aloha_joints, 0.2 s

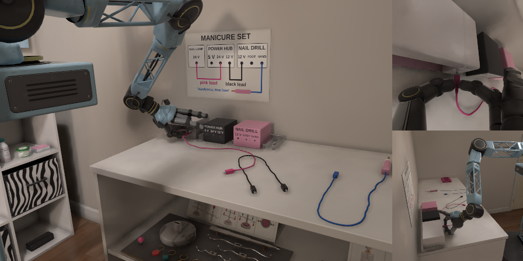R joints -2 83 46 91 55 -78 -2, 808 280 39, 67 -38 -64, 12 -80 59, 6, tips 0 -17 158, 30 108 170, 0 12 160, -30 95 176. Torso joints 656. Base. Camera -128 -655 420, 70 66 -27, 68 -73 -4
[-0.036, 1.444, 0.805, 1.582, 0.952, -1.364, -0.038, 0.04, 0.000, -0.017, 0.158, 0.030, 0.108, 0.170, 0.000, 0.012, 0.160, -0.030, 0.095, 0.176, 0.656, 0.000, 0.000, 0.000]

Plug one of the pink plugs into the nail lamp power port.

[-0.038, 1.445, 0.805, 1.567, 0.953, -1.356, -0.047, 0.00, 0.000, -0.001, 0.148, 0.030, 0.108, 0.170, 0.000, -0.013, 0.143, -0.030, 0.095, 0.176, 0.656, 0.000, 0.000, 0.000]
